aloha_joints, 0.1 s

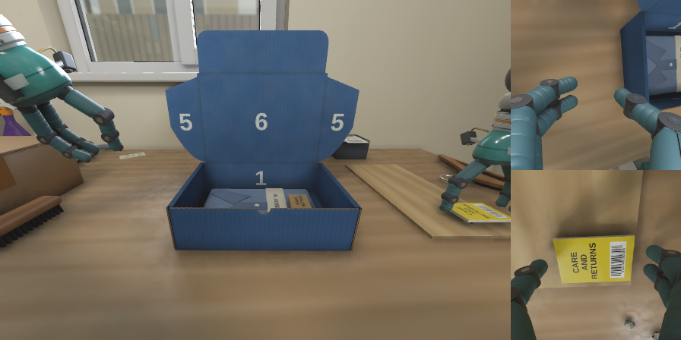R joints 63 70 -44 73 -101 85 -76, 542 -447 792, 0 0 -100, 2 -100 0, 109, tips 0 -64 146, 12 62 147, -12 63 147. L joints 69 84 -47 113 -93 62 -49, 525 263 914, 34 -29 -89, -15 -96 25, 41, tips 0 29 146, 12 -28 146, -12 -28 147. Torso joints 432. Base. Head 0 22. Camera 196 0 1005, 93 0 -38, 0 -100 0
[1.196, 1.468, -0.815, 1.974, -1.627, 1.086, -0.855, 0.32, 0.000, 0.029, 0.146, 0.012, -0.028, 0.146, -0.012, -0.028, 0.147, 1.101, 1.216, -0.760, 1.281, -1.766, 1.479, -1.328, 0.87, 0.000, -0.064, 0.146, 0.012, 0.062, 0.147, -0.012, 0.063, 0.147, 0.432, 0.000, 0.000, 0.000, 0.000, 0.386]

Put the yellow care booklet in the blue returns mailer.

[1.196, 1.468, -0.815, 1.974, -1.627, 1.085, -0.855, 0.32, 0.000, 0.030, 0.146, 0.012, -0.028, 0.146, -0.012, -0.028, 0.146, 1.093, 1.203, -0.766, 1.269, -1.773, 1.462, -1.327, 0.87, 0.000, -0.064, 0.146, 0.012, 0.063, 0.146, -0.012, 0.063, 0.147, 0.432, 0.000, 0.000, 0.000, 0.000, 0.386]
